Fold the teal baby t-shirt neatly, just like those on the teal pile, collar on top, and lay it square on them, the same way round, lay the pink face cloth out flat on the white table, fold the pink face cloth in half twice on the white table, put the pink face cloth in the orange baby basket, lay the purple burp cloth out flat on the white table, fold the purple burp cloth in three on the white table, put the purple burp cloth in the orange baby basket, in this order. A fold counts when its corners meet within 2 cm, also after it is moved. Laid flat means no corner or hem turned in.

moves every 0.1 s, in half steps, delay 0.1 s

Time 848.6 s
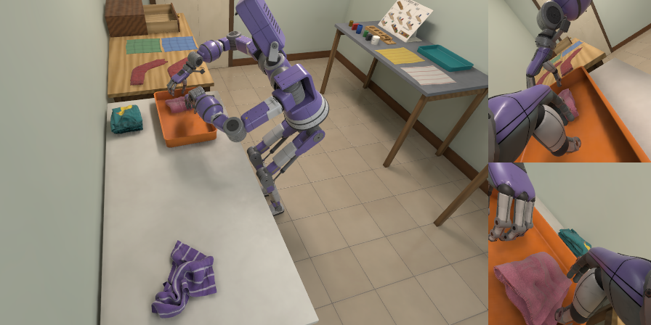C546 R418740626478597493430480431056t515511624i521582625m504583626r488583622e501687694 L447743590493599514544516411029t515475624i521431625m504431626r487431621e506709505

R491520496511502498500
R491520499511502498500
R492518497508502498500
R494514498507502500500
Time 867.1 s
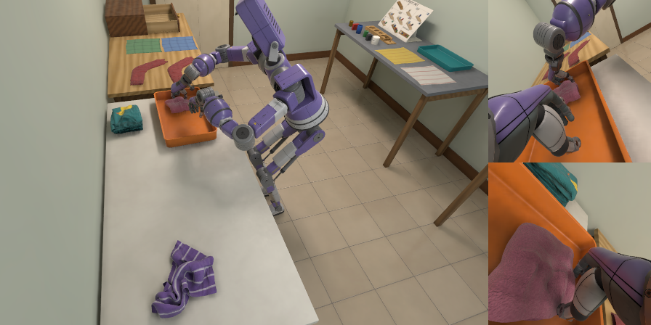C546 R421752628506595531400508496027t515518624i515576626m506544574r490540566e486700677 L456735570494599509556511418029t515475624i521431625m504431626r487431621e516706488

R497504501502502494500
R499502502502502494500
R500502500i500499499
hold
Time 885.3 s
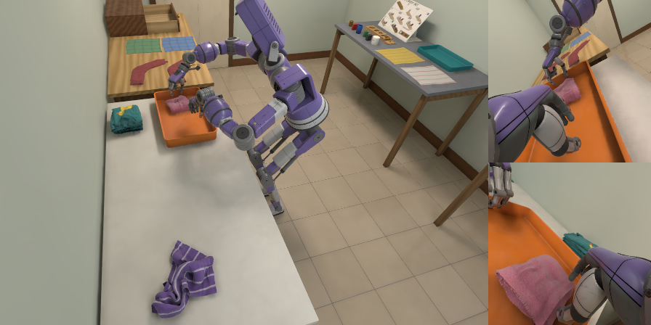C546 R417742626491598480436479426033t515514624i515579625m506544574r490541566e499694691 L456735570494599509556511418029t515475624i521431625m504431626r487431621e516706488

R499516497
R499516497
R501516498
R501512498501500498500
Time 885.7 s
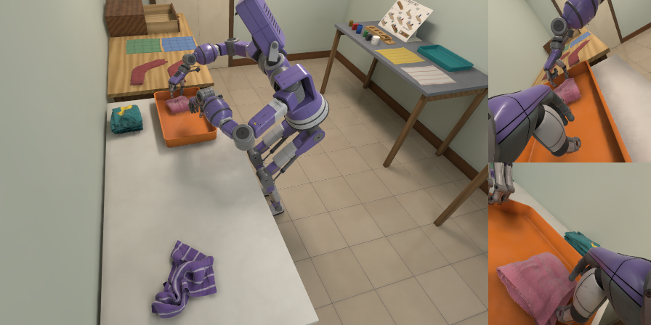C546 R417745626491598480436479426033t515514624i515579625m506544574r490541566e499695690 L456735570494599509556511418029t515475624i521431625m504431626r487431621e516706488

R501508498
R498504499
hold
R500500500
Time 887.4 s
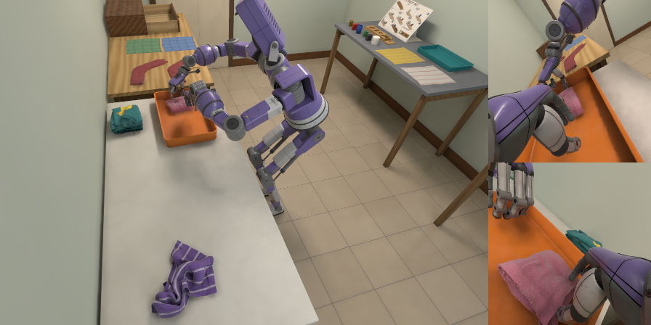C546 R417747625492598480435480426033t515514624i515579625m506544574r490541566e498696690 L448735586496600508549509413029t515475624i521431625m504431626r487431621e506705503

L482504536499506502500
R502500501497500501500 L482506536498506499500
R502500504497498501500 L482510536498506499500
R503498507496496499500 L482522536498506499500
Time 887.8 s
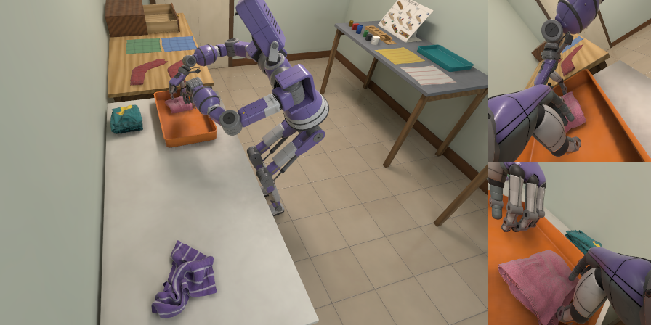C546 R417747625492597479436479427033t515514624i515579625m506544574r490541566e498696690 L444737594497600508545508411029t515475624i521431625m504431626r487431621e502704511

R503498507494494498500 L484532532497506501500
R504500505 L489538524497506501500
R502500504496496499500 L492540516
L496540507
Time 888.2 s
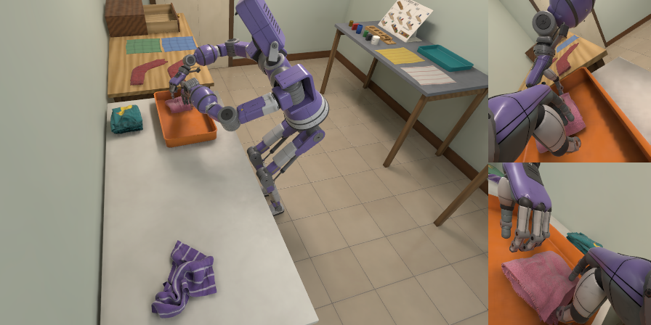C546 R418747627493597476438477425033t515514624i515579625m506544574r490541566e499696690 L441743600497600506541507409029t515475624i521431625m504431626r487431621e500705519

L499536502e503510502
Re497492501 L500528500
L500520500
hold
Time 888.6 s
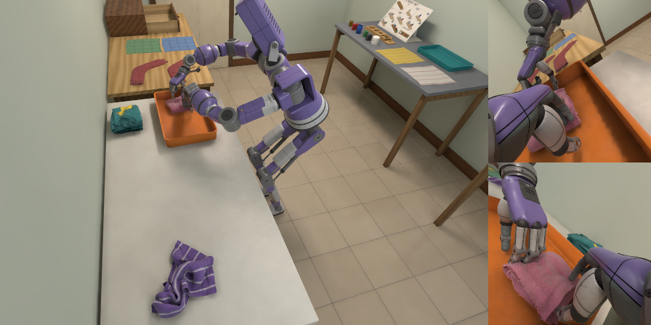C546 R418746627493597475439476425033t515514624i515579625m506544574r490541566e499696691 L440750600497600506541507409029t515475624i521431625m504431626r487431621e500707521

hold
hold
hold
Lm500500499
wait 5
Lm500500501
hold
hold
R500502500 L500502500
R500504500
R500508500
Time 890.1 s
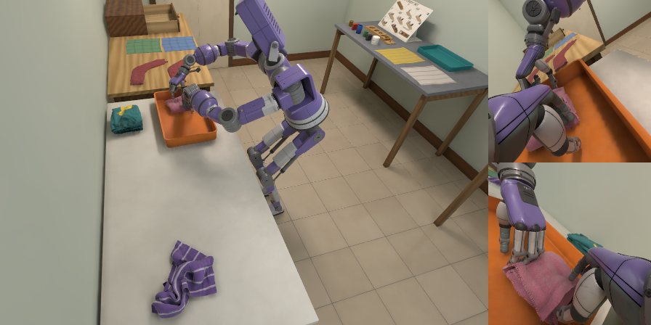C546 R418747627493597475438476425033t515514624i515579625m506544574r490541566e499695691 L441751600497600506541507409029t515475624i521431625m504431625r487431621e501708521

R500510500 L500502500
R499512497 L500504500
R499510497 L500504500501500498500
R500508500 L500504500
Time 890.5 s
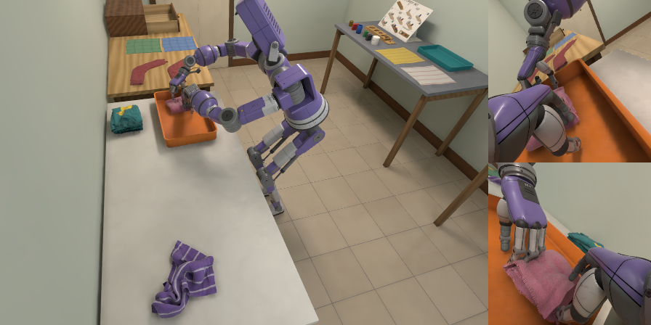C546 R418748626493597475438476425033t515514624i515579625m506544574r490541566e499696690 L441751600497600506541507409029t515475624i521431625m504431625r487431621e501708521

R501506503
R500504500
Lm500501500
Lr500499500
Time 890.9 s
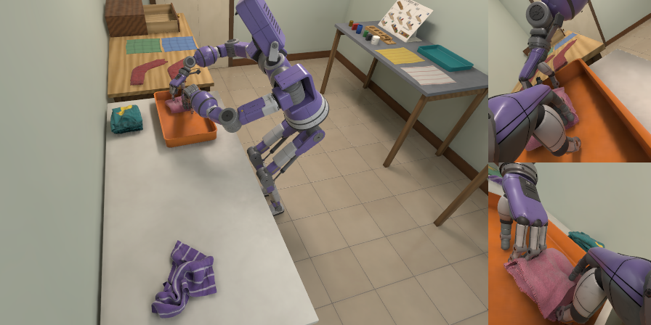C546 R418750626493597475438476425033t515514624i515579625m506544574r490541566e499697690 L441751600497600507541507409029t515475624i521431625m504431625r487431621e501708521

Li501500500
hold
Rt500500501
hold
hold
Li500499501m500499500
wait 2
Rt500500499 Li499500500
Lr500501500
hold
R500500500499500502500
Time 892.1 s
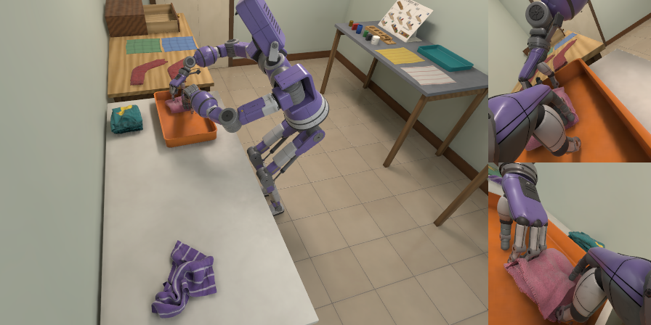C546 R418750626493597475438476425033t515514624i515579625m506544574r490541566e499697690 L441751600497600507541507409029t515475624i521431626m504431625r487430621e501708521

Li500499499
Lr501500501
hold
hold
R500502500500502500500 Li500500501
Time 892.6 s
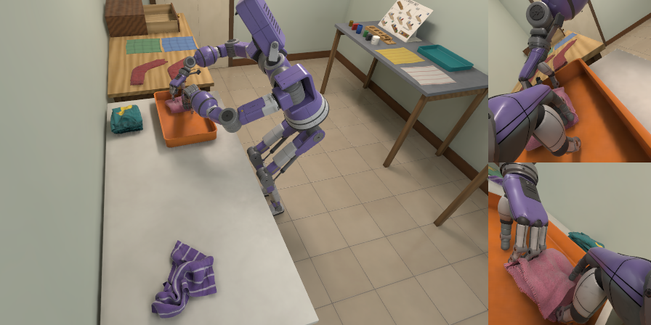C546 R418750626493596475439476425033t515514624i515579625m506544574r490541566e499697690 L441751600497600507541507409030t515475624i521430625m504431625r488430622e501708521

R500504500t501501501
Lr500500499
hold
Lr499500499
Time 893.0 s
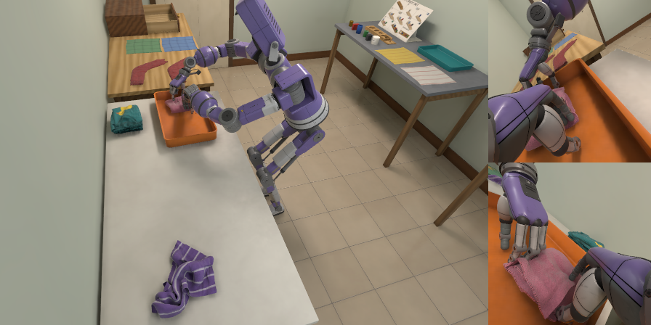C546 R418750626493597475438476425032t515514625i515579625m506544574r490541566e499697690 L441751600497600507541507409030t515475624i521431626m504431625r488430621e501708521

R500504500
Li501500499
Rt500500499
R498502499500502500500 Lr500500501
R498500499500504500500
R501498498498506499500
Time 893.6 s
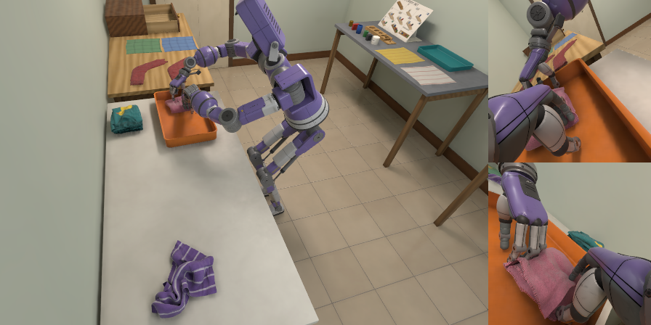C546 R418750627493597475437476426033t515514624i515579625m506544574r490541566e499697690 L441752600497600507541507409029t515475624i522431625m504431625r487430622e501708521

R503498499497512498500
R503500499498516496500
R504500498498518496500
R502500497496520495500t501500501
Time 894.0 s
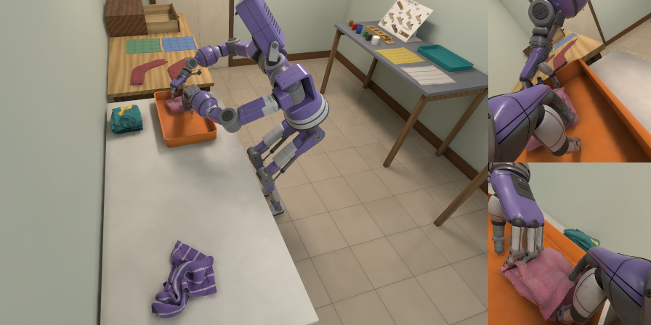C546 R418750626492596475431477432032t515514624i515579625m506544574r490541566e500695691 L441751600497600507541507409029t515475624i522431625m504431625r487430622e501708521

R504500498496520495500 Lr501500499
R504502498497518498500
R501500498497514498500
R501500498498510499500
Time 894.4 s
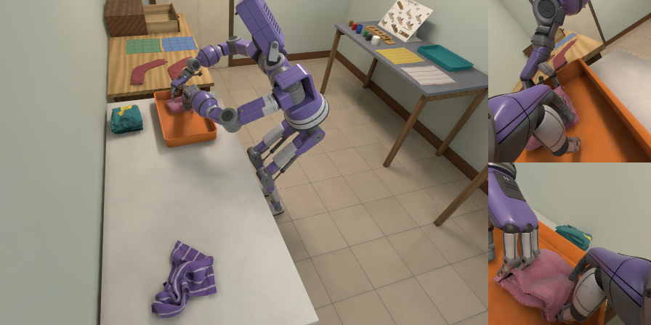C546 R419750626491596473422477443032t515514625i515579625m506544574r490541566e501693693 L441751600497600507541507409029t515475624i522431625m504431625r488430621e501708521

Rt501499500 Lr499500501
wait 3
Lm500501500
Rt500500499 Lr500500499
hold
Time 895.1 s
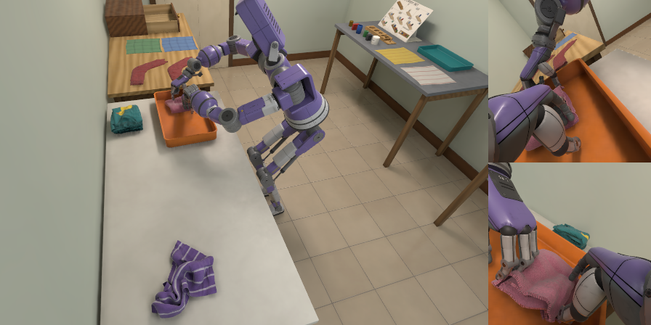C546 R419750626491596473420477445033t515514624i515579625m506544574r490541566e502693693 L441751600497600507541507409029t515475624i522431625m504431625r487430621e501708521

Lm500500501
hold
Lm500499500
Li499500501r500500501
Rt501500501
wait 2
R500504500501500496500
R497506501504500491500
R498506499507500490500 Lr500500499
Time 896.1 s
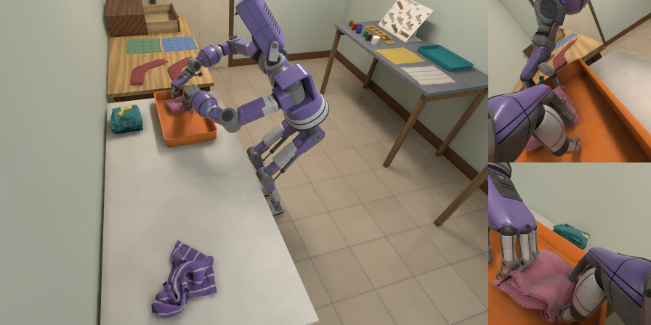C546 R419750626492596473420478445032t515514625i515579625m506544574r490541566e502693693 L441751600497600507541507409029t515475624i521431626m504431625r487430622e501708521

R498506499505502492500t500499500
R498506499505502492500 Li501500499
R498506499505500492500
hold
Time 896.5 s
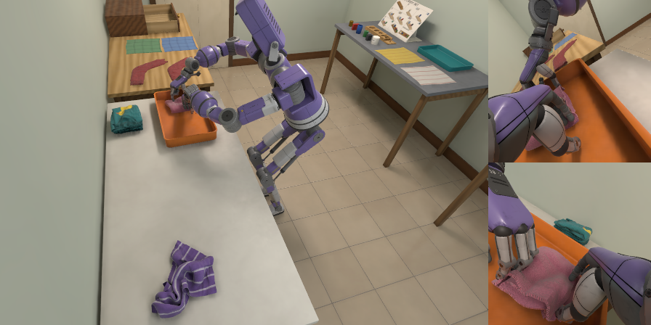C546 R419751626498597477418485445032t515515625i515579625m506544574r490541566e499694691 L441751600497600507541507409029t515475624i521431625m504431625r487430621e501708521

R500504500 Lr500500501
Rt500498500
Ri500501500
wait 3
Rt499497499
Lr500500499
hold
Rt499497500
hold
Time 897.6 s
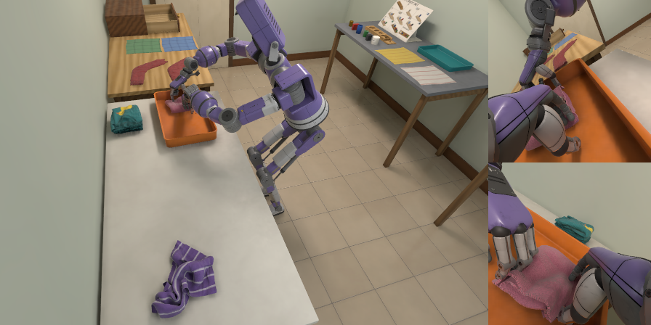C546 R419751626500598478418488445033t515513624i515579625m506544574r490541566e499695691 L441752600497600507541507409029t515475624i522431625m504431625r487430621e501708521

Rt500498501
Lr500500501
Rt500496501i499505500
R503502502501502498500t500491500i499509500
R506500502501504498500t500490500i499510500
R506500502502504501500t500490500i500509500
R506502502502504501500t501493500
R505502503500506500500t501499500i501502500
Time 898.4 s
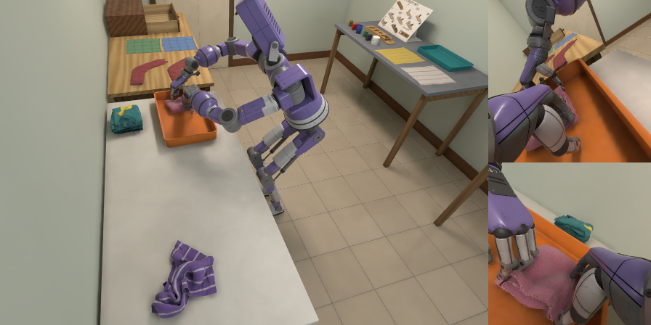C546 R419751626500598479417488446046t514505624i514588625m506544574r490541566e499694691 L441751600497600507541507409029t515475624i522431625m504431625r487430622e501708521

R503502502t501511500i501491500m500500499r500500499
R502502501501502498500t501523499i502479499m500500497r500500497 Li499500501r500500499
Rt501533496i502468496
Rt501527495i502473495m500500497r500500497
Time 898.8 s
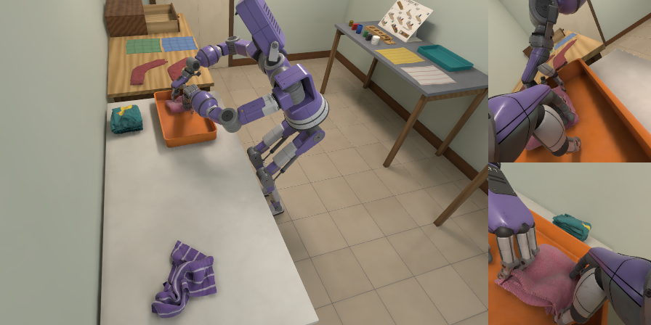C546 R420751626500598479415489448036t516512625i516582626m506544573r490541565e500693692 L441751600497600507541507409029t515475624i521431625m504431625r487430622e501708521

Rt501515497i501484497m500500497r500500497
Rt500504499i500494499m500500497
Rt500499501i500498500m500500497r500500497 Lr500500501
R500500500t499498501i499500500m500500497
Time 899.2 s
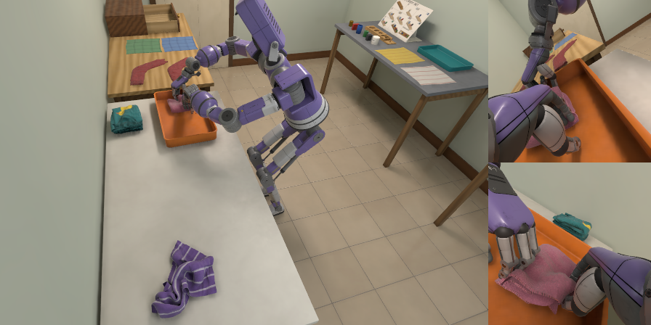C546 R420751626500598480415489448004t516534622i517562623m506544569r490541561e500694692 L441752600497600507541507409029t515475624i521431626m504431625r487430621e501708521

Rt499498501i499501501m500500497r500501497
Rt499498501i499501501r500501499 Li500499499
Rt500498501m500500501r500501501
Ri500501501m500500503r500500502
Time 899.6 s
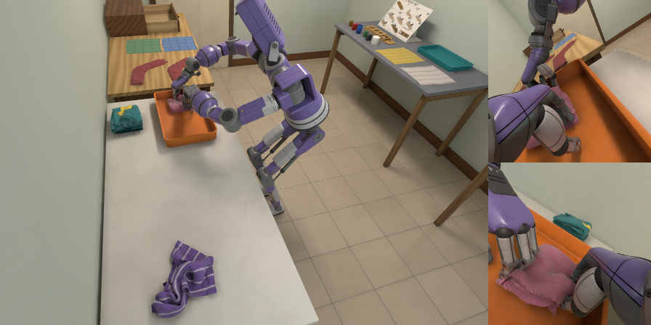C546 R420751626500598480415489448008t515530623i516563624m506544565r490542558e500693692 L441751600497600507541507409029t515475624i521431625m504431625r487430622e501708521

Rm500500504r500499503
Rm500500504r500499503 Li500500501
Rm500500503r500499503
Rm500500503 Lr500500499
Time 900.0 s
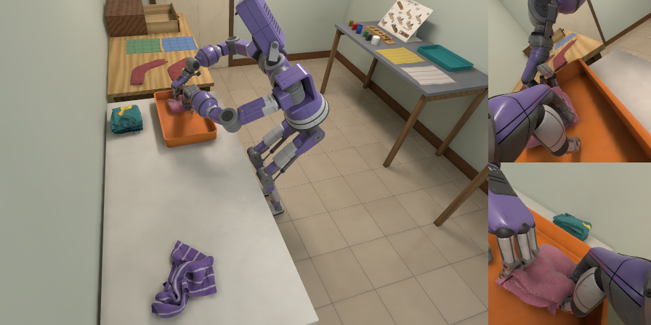C546 R420751626500598480415489448010t515529624i516563625m506543569r490541561e500693692 L441751600497600507541507409030t515475624i521430625m504431625r487430622e501708521

Ri499502500r500500502
hold
Rm500500501
Rr500500501 Lr500500501
Rm500500501
Lm500500501
hold
Ri503506501
Ri504510501
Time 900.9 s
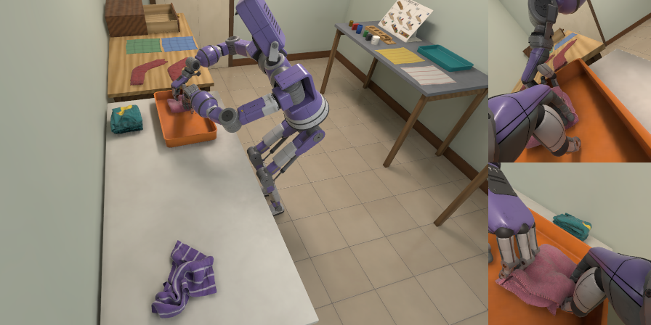C546 R420751626500598480415489448010t515529624i516564625m506543573r490541565e500693692 L441751600497600507541507409029t515475624i521431626m504431626r487430622e501708521

Ri504510501
Ri503510501 Lm500499500
Ri502511500
Rt500499500i501511500
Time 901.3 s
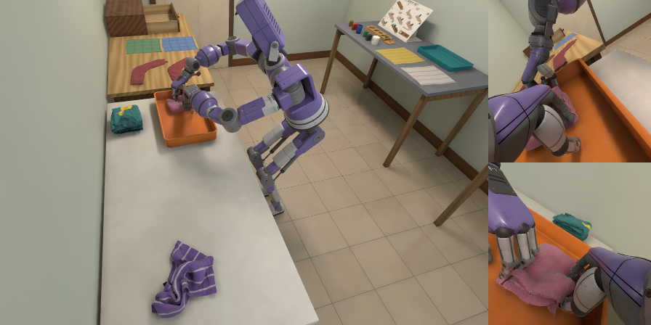C546 R420751626500598480415489448014t515529624i520573625m506543573r490541565e500693692 L441751600497600507541507409029t515475624i521431626m504431626r487430622e501708521

Lm500499500
hold
Lm500499500
Lm500500499
hold
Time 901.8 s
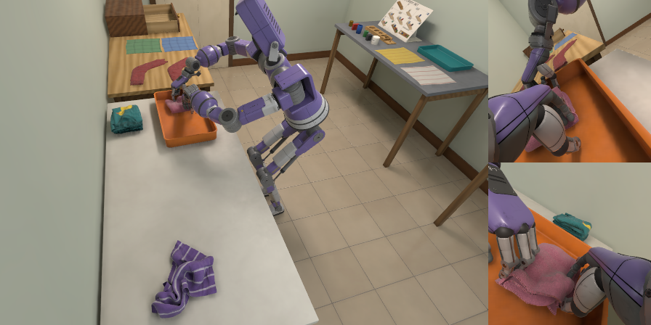C546 R420751626500598480415489448019t515528624i521582625m506543573r490541565e500693692 L441752600497600507541507409029t515475624i521431626m504431625r487430622e501708521

hold
Lr500500499
hold
Lm500499501
hold
Lr500500501
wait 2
R500502500498502503500
R502504501497502505500
R502504501496500507500
R502504501496500507500
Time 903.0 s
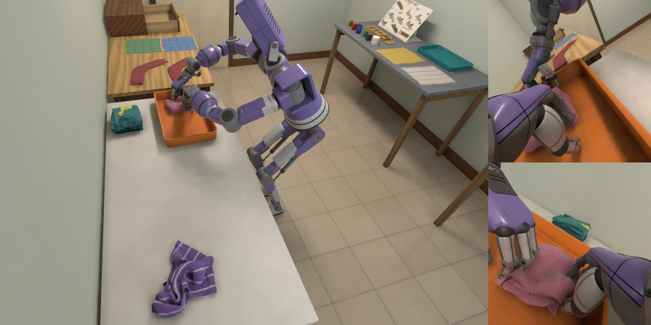C546 R420751626498598478415487449020t515528624i521583625m506543573r490541565e501693692 L441751600497600507541507409030t515475624i521431626m504430625r487430622e501708521

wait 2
Lr500500499
hold
Lm501500501
hold
